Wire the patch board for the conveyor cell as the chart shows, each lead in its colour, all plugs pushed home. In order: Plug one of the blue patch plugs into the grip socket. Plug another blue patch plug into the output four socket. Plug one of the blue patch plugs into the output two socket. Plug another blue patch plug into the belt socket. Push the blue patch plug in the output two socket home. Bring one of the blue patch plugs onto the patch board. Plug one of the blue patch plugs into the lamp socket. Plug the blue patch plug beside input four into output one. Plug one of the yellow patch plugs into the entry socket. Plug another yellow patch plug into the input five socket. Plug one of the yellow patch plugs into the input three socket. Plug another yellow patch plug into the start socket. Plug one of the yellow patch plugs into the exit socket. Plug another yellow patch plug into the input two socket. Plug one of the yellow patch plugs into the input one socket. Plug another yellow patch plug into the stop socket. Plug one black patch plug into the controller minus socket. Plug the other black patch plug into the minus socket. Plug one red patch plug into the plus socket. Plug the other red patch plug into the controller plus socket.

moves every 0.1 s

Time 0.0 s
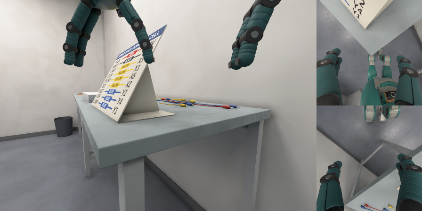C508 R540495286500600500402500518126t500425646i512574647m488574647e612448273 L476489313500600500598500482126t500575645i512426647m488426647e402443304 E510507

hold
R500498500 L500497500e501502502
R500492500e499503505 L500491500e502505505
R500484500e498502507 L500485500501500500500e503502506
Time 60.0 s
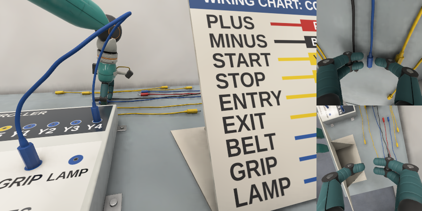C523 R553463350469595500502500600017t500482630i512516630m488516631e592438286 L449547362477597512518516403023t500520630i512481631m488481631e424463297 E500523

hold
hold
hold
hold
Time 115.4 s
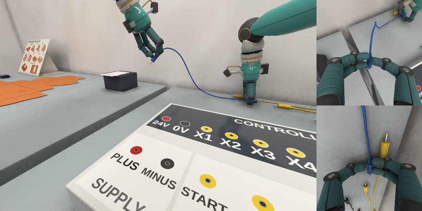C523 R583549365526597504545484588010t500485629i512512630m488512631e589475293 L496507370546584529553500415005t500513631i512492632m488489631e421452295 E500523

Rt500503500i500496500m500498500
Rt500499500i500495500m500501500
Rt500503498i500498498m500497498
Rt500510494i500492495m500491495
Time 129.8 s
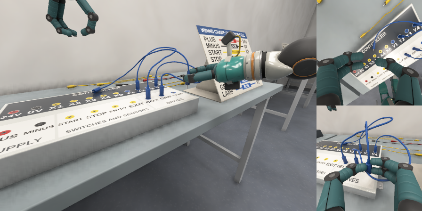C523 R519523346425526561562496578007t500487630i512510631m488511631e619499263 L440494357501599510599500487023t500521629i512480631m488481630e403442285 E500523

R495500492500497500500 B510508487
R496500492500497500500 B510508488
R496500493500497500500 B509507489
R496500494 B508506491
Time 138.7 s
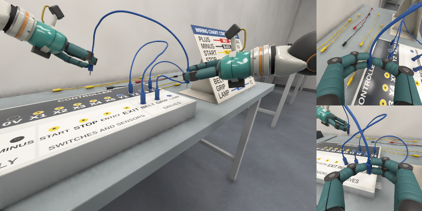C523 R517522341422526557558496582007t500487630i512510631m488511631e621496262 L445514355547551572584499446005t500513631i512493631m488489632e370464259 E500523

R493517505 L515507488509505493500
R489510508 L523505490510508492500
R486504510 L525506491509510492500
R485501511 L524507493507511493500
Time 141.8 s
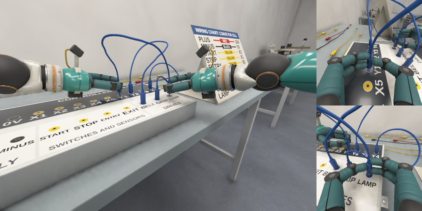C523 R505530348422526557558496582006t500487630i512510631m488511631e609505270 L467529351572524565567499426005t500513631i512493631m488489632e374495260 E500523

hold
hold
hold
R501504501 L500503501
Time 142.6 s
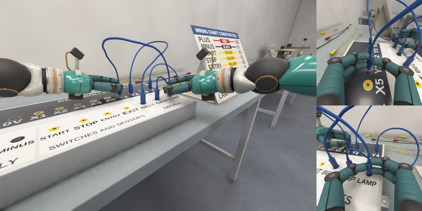C523 R505531349422525557558496582006t500487630i512510631m488511631e609506270 L467530351573524565567499425005t500513631i512493631m488489632e375497260 E500523

R500511501 L500510501
R501513501 L499512501
R501515500 L499514501
R501515500 L499514501
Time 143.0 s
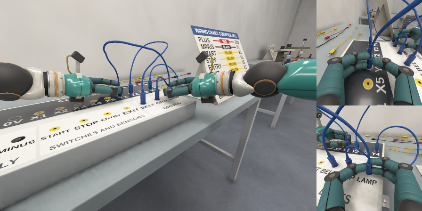C523 R505533349422525557558495582006t500487629i512510631m488511631e609507270 L467532351573523565566499425005t500513631i512493631m488489632e375498260 E500523

hold
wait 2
L499509501t500479484i500515489
R500506500t500517489i500486491m500484491 L500505501t500482487i500513491m500517490
R500501500t500508494i500495495m500493495 L500500500t500491493i500504495m500508494
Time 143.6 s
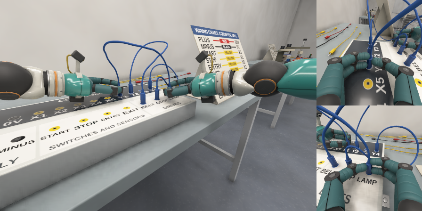C523 R505533349422526557558495582006t500487629i512510631m488511632e609507270 L467531351572524565567499426005t500513631i512493631m488489632e375498260 E500523

R500500500t500498499i500504498m500502498 L500499500t500501498i500494499m500498498
R500499500t500495500i500507499m500505499 Lt500505499i500491500m500495499
Rt500494501i500507500m500506500 L499498500i500490501m500494499
Lt500505500i500494501m500495500
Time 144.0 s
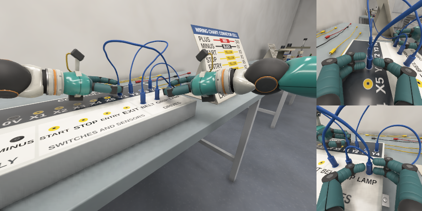C523 R506532348422527557558496582016t500483629i512516630m488516631e609507270 L467531351572524565567499426016t500517629i512484631m488484631e375497260 E500523

R501500499t500498500m500502500 L499499499t500501500m500498500
R503500498t500501500i500500501 L498500498
R506499496t500501500i500499500 L495500495
R509499493 L492499492
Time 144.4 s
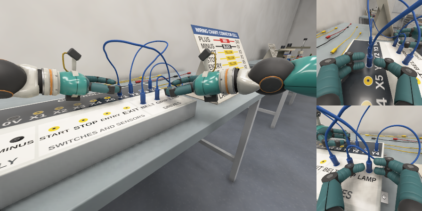C523 R507532347422526557558496582017t500482629i512517631m488517630e610506269 L466530349572524565567499426018t500518629i512483631m488483631e374497258 E500523

R513497490 L488496489
R516494488 L484492486
R517488488 L481483483
R516482488 L480473481499500500500
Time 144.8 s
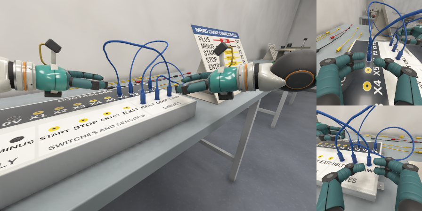C523 R514527342422526557558496581017t500482630i512516630m488517630e617503264 L458524342572524565567499426018t500518629i512483631m488483631e368491251 E500523

R515477488 L482465483498498502500
R514476488499499499500 L486462488496495504500
R512473488498498497500e516457498 L490464494492491507500
R510470489497497496500e513448501 L493467499489487510500
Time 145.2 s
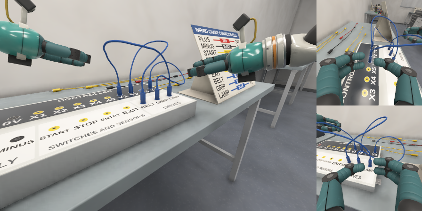C523 R520515337422530555556495583017t500482630i512516630m488517630e624489261 L452508338562536570575498434018t500518629i512483631m488483631e363471246 E500523

R507470489495496494500e507443503 L494469501486485512500e505462506
R504471489494495491500e503440503 L495471501485486512500e506477511
R502470488494494489500 L495472502483489512500i500501500
R502469488493493489500 L493471503482492512500
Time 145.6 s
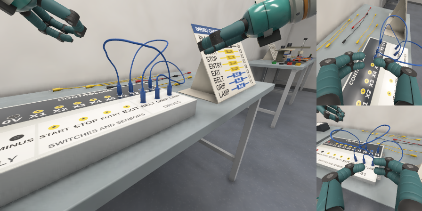C523 R523502332423545546550495587017t500482630i512516630m488517630e626465261 L449494339540561568587499450017t500518629i512483631m488483631e366458251 E500523

R501468487492493488500 L489477505481499513500
R500468486492493487500 L485488507481506513500
R500468487492492487500 L480500508481511513500
R500469488493492488500 L475510509482514513500
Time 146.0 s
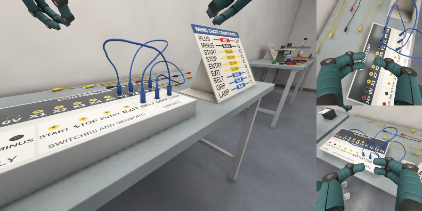C523 R523488326430563532539497592017t500482630i512516630m488517630e624456262 L441491341531585543581500441017t500518629i512484631m488483631e372454260 E500523

R501471492494493488500e489483512 L475514510484517513500
R503473497494494487500e486483515 L477514510487519513500
R505476502495494487500e482485518 L478514509490519512500e510500511
R506480507495494487500 L479514508492520511500e515507520
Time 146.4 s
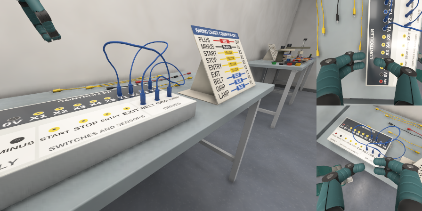C523 R525478325441578520529498596017t500482630i512516630m488517630e618450268 L430498344524595518560500420017t500518629i512484631m488483631e378456269 E500523

R508481514495494486500 L479512508494522508500e512510516
R510482521496494486500 L479513508497524505500
R510483525496493486500 L478512507500525502500
R511486526497493486500 L479514506500525501500
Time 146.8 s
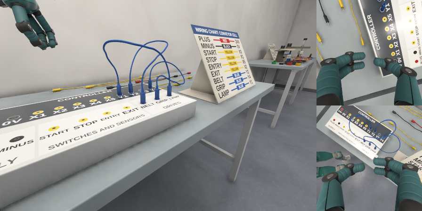C523 R530470334457590509519500598017t500482630i512516630m488517630e606444278 L421503347522597506527500404017t500518629i512484631m488483631e382459274 E500523

R511486526498494486500e466480517 L479513507500525500500
R511487525498495487500 L480513507500526500500e508503508
R509488522498495488500 L482511506501524500500e508501509
R508491519499496489500 L485508505501520500500
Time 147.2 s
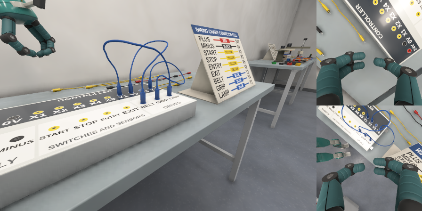C523 R535464344474596502510500599017t500482630i512516630m488517630e591437286 L412508350523597498491500400017t500518629i512484631m488483631e385461277 E500523

R505494512500498493500 L491506503500512501500
R502497504
hold
R500501500500500500500 L501499500501500500500
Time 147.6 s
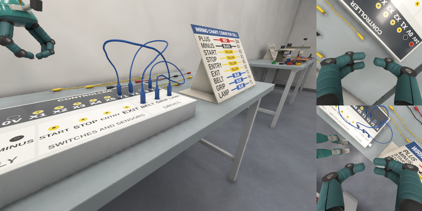C523 R536463346478597502509500600017t500482630i512516630m488517630e586435287 L411509350522597496484500401017t500518629i512484631m488483631e386462279 E500523

hold
L500501500500500500500
B500499500
L500500500 B501498501
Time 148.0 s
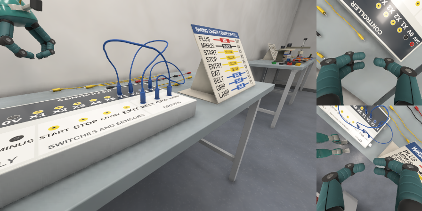C523 R536463346478597502509500600017t500482630i512516630m488517630e586435287 L411509350522597497484500401017t500518629i512484631m488483631e386462278 E500523

R501500500 B502496503
B503494504
B504492505
B505490506
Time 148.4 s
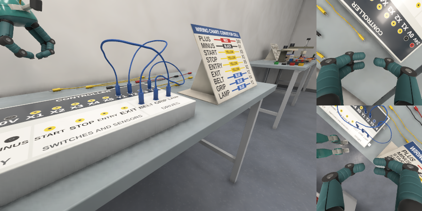C523 R536463346478597502509500600017t500482630i512516630m488517630e586435287 L411509350522597497484500401017t500518629i512484631m488483631e386462279 E500523

B506489507
B506487508
B507485510
B508483511
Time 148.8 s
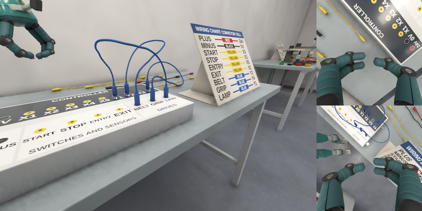C523 R536463346478597502509500600017t500482630i512516630m488517630e585435287 L411509350522597497484500401017t500518629i512484631m488483631e386462279 E500523

B509482511
B510481512
B511479514
B512477515
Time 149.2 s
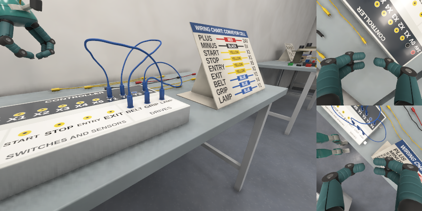C523 R536463346478597502509500600017t500482630i512516630m488517630e585435286 L411509350522597497484500401017t500518629i512484631m488483631e385462279 E500523

B512476515
B513474516
B513473517
B514472518
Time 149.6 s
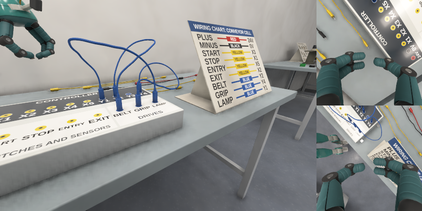C523 R536463346478597502509500600017t500482630i512516630m488517630e585435286 L411509350522597497484500401017t500518629i512484631m488483631e385462278 E500523

B515470519
B516469520
B516468520
B517467521
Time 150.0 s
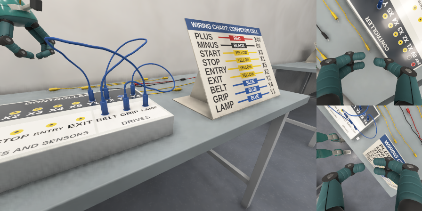C523 R536463346478597502509500600017t500482630i512516630m488517630e585435286 L411509350522597497484500401017t500518629i512484631m488483631e385462278 E500523

B517466522
B518466522
B518465522
B519464523
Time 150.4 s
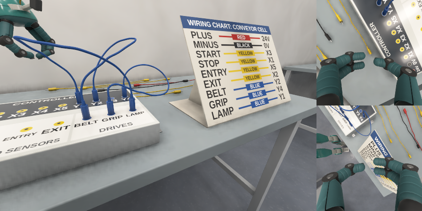C523 R536463346478597502509500600017t500482630i512516630m488517630e585435286 L411509350522597497484500401017t500518629i512484631m488483631e385462278 E500523

B519463524
B519462524
B519461524
B520461525
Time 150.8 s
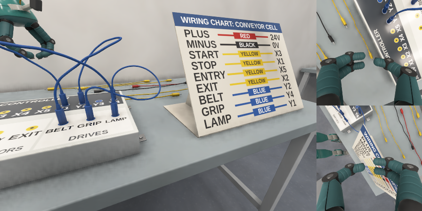C523 R536463346478597502509500600017t500482630i512516630m488517630e584435286 L411509350522597497484500401017t500518629i512484631m488483631e385462279 E500523

B520461525
B520461525
B520461525
B521461525
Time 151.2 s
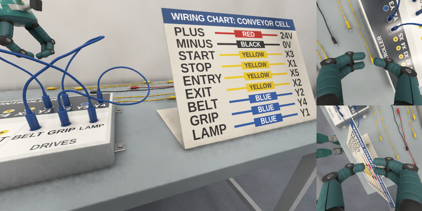C523 R536463346478597502509500600017t500482630i512516630m488517630e584435285 L411509350522597497484500401017t500518629i512484631m488483631e385462278 E500523

B521461525
B520460525
B520460525
B520461525
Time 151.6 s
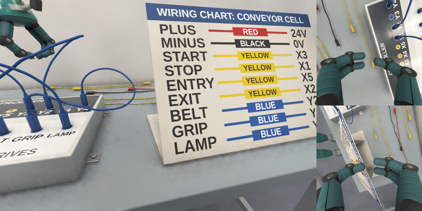C523 R536463346478597502509500600017t500482630i512516630m488517630e584435286 L411509350522597497484500401017t500518629i512484631m488483631e384462279 E500523

B520462525
B520462525
B520462524
B519462524
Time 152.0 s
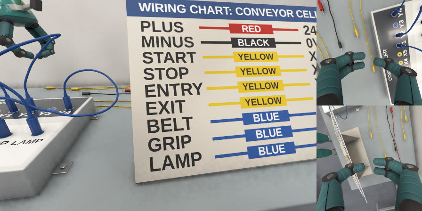C523 R536463346478597502509500600017t500482630i512516630m488517630e585435286 L411509350522597497484500401017t500518629i512484631m488483631e385462278 E500523

B518463524
B518464523
B518465522
B518466522
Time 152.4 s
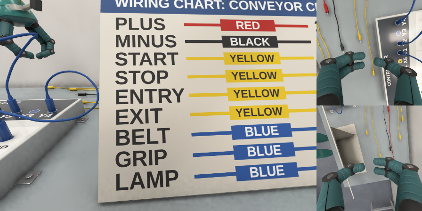C523 R536463346478597502509500600017t500482630i512516630m488517630e585435286 L411509350522597497484500401017t500518629i512484631m488483631e385462278 E500523

B517466522
B517467521
B516469520
B515470519
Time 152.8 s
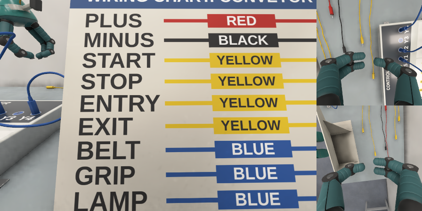C523 R536463346478597502509500600017t500482630i512516630m488517630e585435286 L411509350522597497484500401017t500518629i512484631m488483631e385462278 E500523

B515471518
B514472518
B513473517
B513475516
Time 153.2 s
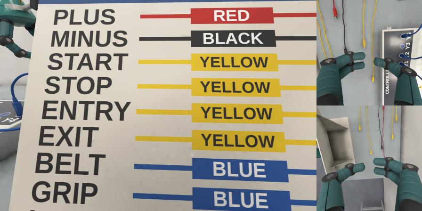C523 R536463346478597502509500600017t500482630i512516630m488517630e585435286 L411509350522597497484500401017t500518629i512484631m488483631e385462278 E500523

B512476515
B511478514
B510479513
B510481512
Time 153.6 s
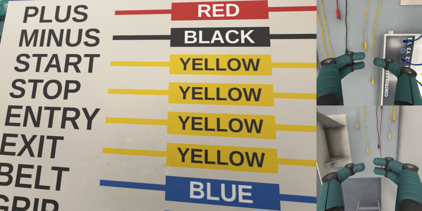C523 R536463346478597502509500600017t500482630i512516630m488517630e585435286 L411509350522597497484500401017t500518629i512484631m488483631e385462278 E500523

B509483511
B508484510
B507486509
B506488508
